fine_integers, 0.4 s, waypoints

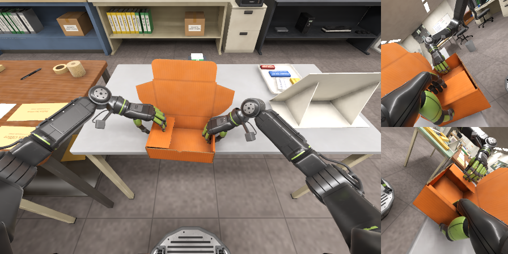R 494 -100 800, 6 4 -100, 4 100 4, 3, tips 17 44 122, 23 62 125, 5 62 123, -12 62 120, -27 63 108. L 500 142 866, 1 -29 -96, -3 96 -29, 51, tips 15 -14 124, 22 -82 126, 4 -78 124, -13 -80 122, -27 -82 109. Base. Head 0 50. Camera 100 0 1364, 64 0 -77, 0 -100 0
49396,-9980,80029,587,30837,567,328,1669,4385,12223,2262,6204,12512,474,6221,12279,-1220,6179,12045,-2708,6344,10844,50050,14237,86591,-453,31018,-4609,5115,1469,-1418,12400,2159,-8231,12553,421,-7835,12444,-1264,-7967,12163,-2725,-8161,10894,0,0,0,-1,8738

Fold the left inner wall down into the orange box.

49353,-9847,80000,563,30836,578,0,1913,7232,10663,2054,4268,11760,491,5662,12003,-1203,5938,11959,-2714,6325,10841,50025,14369,86378,-467,31033,-4600,5036,1513,-1407,12376,2143,-8030,12540,421,-8036,12544,-1268,-7971,12166,-2746,-8226,10970,4,4,3,18,8734
